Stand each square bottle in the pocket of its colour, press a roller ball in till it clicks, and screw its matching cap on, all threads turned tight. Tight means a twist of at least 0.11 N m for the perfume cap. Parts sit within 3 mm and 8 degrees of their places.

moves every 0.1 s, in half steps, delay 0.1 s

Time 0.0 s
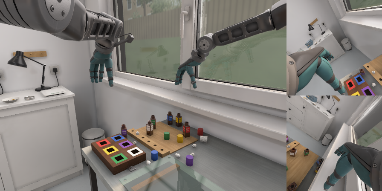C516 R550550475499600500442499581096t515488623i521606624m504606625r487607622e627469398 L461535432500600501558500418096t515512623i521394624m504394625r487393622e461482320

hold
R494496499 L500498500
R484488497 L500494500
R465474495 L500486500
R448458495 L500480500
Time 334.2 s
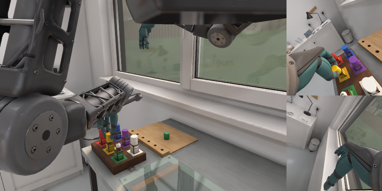C516 R501503509500600501472499596096t515488623i521606624m504606625r487607622e580491441 L465584412498600500551501414018t516470624i524437625m506437625r490457556e445522304

L501500503500616500500t502474490i498513496m500512495
L499500502501608498500t502470488i497515495m500514494
L500502500499598497500i498515495
L498502499499590497500t502472489
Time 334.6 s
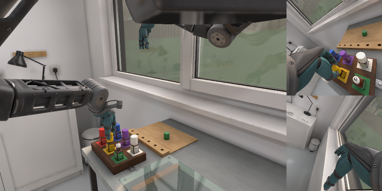C516 R500503509500600501472499596096t515488623i521606624m504606625r487607622e580491441 L465584412498600502476502403017t516469624i524437625m506437625r490457556e413505316

L496502500499580497500t502474490i498513496m500512495
L496502500501572498500t502478492i498511497m500511496
L498502499500568500500t501482494i498509497m500509497
L497502501500568500500t500485495i498508497m500508497
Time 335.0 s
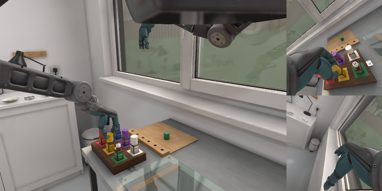C516 R500503509500600501472499596096t515488623i521606624m504606625r487607622e579491441 L465584412499600502433501426017t516469624i524437625m506437625r490457556e403494328

L499502502498570499500t500487497i498507498m500506498
L501502503498570499500t500489497i499506498
L502502501498580499500t500484495i499508498m500508497
L502502501501596498500e517522566
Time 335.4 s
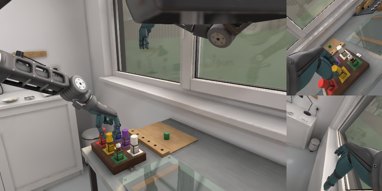C516 R500503509500600501472499596096t515488623i521606624m504606625r487607622e579491441 L464584412500600502404501472018t516470624i524437625m506437625r490457556e402493341

L502502501501610498500t500483495
L504502502498616499500i498508498
L504502502497618501500t500484495
L504502502499618502500
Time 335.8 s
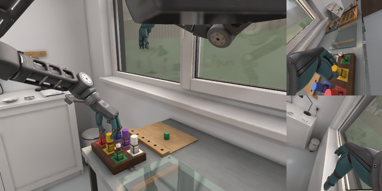C516 R500503509500600501472499596096t515488623i521606624m504606625r487607622e579491441 L465584413503600502411502546018t516470624i524437625m506437625r490457556e408499357

L503502499499616502500t500486495m500507497
L504502500499616502500t499486496i499507498e538496587
L504502502499616502500m500506498
L502502501499618502500t500481494i499509497m500508497
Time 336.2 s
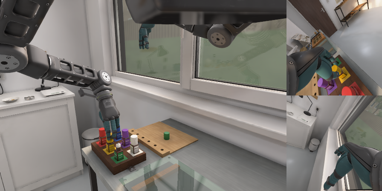C516 R500503509500600501472499596096t515488623i521606624m504606625r487607622e579491441 L465584412503600500473501596018t516470624i524437625m506437625r490457556e416499374

L503502499499606502500t500479493i498510497m500509496
L503502499499582502500t500480493
L502502501499552502500t500481494e511490525
L502502501500526500500
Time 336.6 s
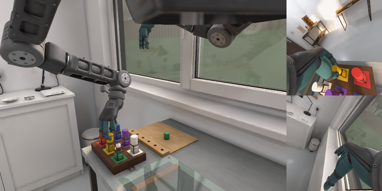C516 R501503509500600501472499596096t515488623i521606624m504606625r487607622e579491441 L465585412502600498538501592017t515470624i524437625m506437625r490457556e420498381

hold
hold
L500500500504500502500t500485495i499508497m500507497
L498498499505494504500t500494498i500503499m500503499
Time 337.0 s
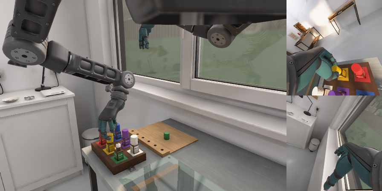C516 R500503509500600501472499596096t515488623i521606624m504606625r487607622e579491441 L465585412502600498544501590017t515470624i524437625m506437625r490457556e420497382

L498498499503468503500t500501500i500499500m500499500
L500500500502436501500t500503500i500497500m500497500
L497500501500406500500t500504500i499495500m500495500
L498500499500388500500t500506500i499492500m500493500r500501504
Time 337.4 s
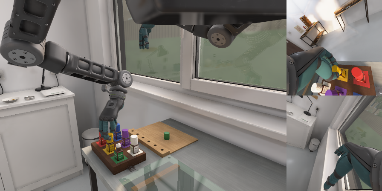C516 R501503509500600501472499596096t515488623i521606624m504606625r487607622e579491441 L465584412500600500524500597022t515472624i524436625m506435625r490457556e419498379

L498500499500378500500i500494500m500495500r500501505
L499500497500376500500t500503500i500497500r500501505e458494427
L499500497501376498500r500501505
L498500499503378499500r500501505
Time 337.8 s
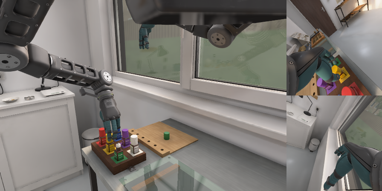C516 R501503509500600501472499596096t515488623i521606624m504606625r487607622e580491441 L465584412499600500435500576034t515477624i523429625m506429625r490458561e410498363

L499500497501378498500r500501504
L501500498501378498500
L503500499503390499500e468468423
L503500499502406501500
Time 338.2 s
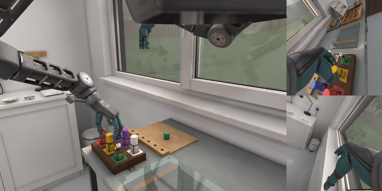C516 R501503509500600501472499596096t515488623i521606624m504606625r487607622e580491441 L464584412500600499401500510034t515478624i523429625m506429625r490460566e404495348

L503500499502416501500
L503500499501422498500e497496446
L503498499501428498500e510516437
L505500498501432498500e525534428
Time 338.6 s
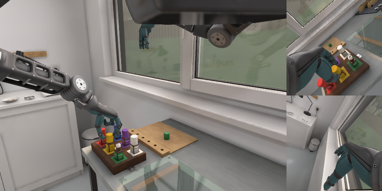C516 R500503509500600501472499596096t515488623i521606624m504606625r487607622e579491441 L465584412500600500417500444034t515478624i523429625m506429625r490460566e401492334

L504500500500430500500
L503502499500424500500e548552425
L501500503502422501500
L503502499500414500500
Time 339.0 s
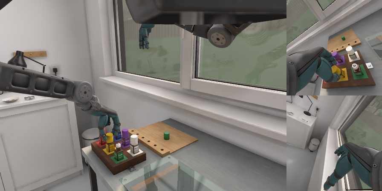C516 R500503509500600501472499596096t515488623i521606624m504606625r487607622e579491441 L465584412501600500455500411034t515478624i523429625m506429625r490460566e410502319

L502500501499398502500
L500502500499386502500
L500502500499380502500
L500502500499386502500
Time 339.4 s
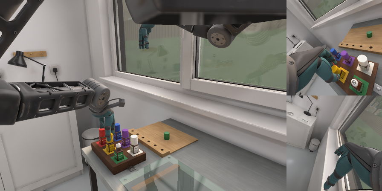C516 R501503509500600500472500596096t515488623i521606624m504606625r487607622e579491441 L465584412501600500525500403034t515478624i523429625m506429625r490460566e441521304

L501500503499404502500
L503498503499430502500e610530524
L504500502499462502500
hold
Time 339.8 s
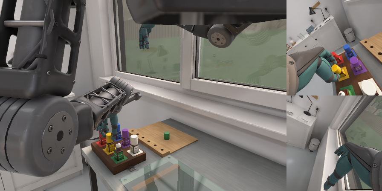C516 R501503509500600501472499596096t515488623i521606624m504606625r487607622e579491441 L465584412501600500574499432034t515478624i523429625m506429625r490460566e463527305

hold
hold
hold
hold
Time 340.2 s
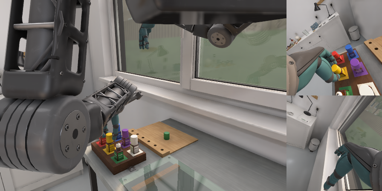C516 R501503509500600501472499596096t515488623i521606624m504606625r487607622e579491441 L465584412501600500577500437034t515478624i523429625m506429625r490460566e466528306

hold
L501498503t500495500i500505500m500505500
hold
L501500503i500505500m500505500
L499500502500502500500t500496500i500505500m500505500
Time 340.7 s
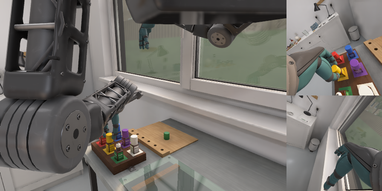C516 R501503509500600501472499596096t515488623i521606624m504606625r487607622e579491441 L465584412501600500577500436026t515474624i523433625m506433625r490460566e466528306

L499500502500522500500t500496500
L500500500500550500500m500501500
L498502499500580500500t502482494i499508497m500509496r500500499e375464482
L498500499500602500500t504464483i498518493m499518491r500500497
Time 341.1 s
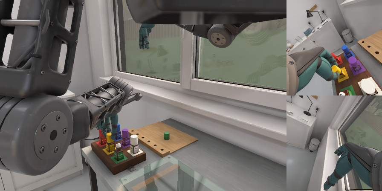C516 R501503509500600501472499596096t515488623i521606624m504606625r487607622e579491441 L466584413500600500553500415019t516470624i523437625m506436625r490460566e452525304

L497500501500612500500t505456476i497523490m499522488
L499498502501614498500t505459478i497522491r500500497e317410553
L500498500501606498500t504460478i495523490m498523488r500500497
L498498499501600498500t504464482i494520492m496521490
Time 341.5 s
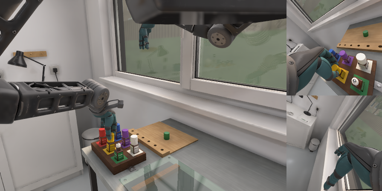C516 R500503509500600501472499596096t515488623i521606624m504606625r487607622e580491441 L465585412499600500478500402016t514468623i526438625m510435625r490460562e418508313

L500500500499590497500t505470487i495515494m495518492r500500497
L495500502499580497500t505477491i498512496m496514494r500499497
L497500503499574497500t504485496i498508498m498510497
L499500502500572500500t501491498i499505499m500506498r500499497
